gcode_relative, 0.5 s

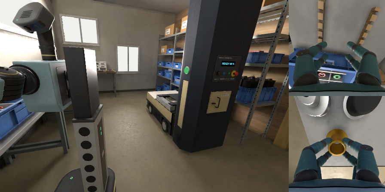R 510 -556 871, 0 0 -100, 98 22 0, 24, tips 19 -19 130, 19 21 131, -19 19 130, -19 -18 130. L 477 380 991, 0 0 -100, 92 39 0, 47, tips 19 32 131, 19 -32 131, -19 -31 131, -19 32 130. Base. Camera -350 679 1220, -11 -95 -30, -99 11 3

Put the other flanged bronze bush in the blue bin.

T1 G91 G1 X13.3 Y69.1 Z88.3 A0.0 B0.0 C0.0 S8.9
T1 M100 (thumb) 0.0 5.1 -3.0
T1 M100 (index) 0.0 -8.4 -6.7
T1 M100 (middle) 0.0 -7.2 -6.0
T1 M100 (ring) 0.0 7.2 -6.1
T2 G91 G1 X-0.4 Y-0.1 Z0.2
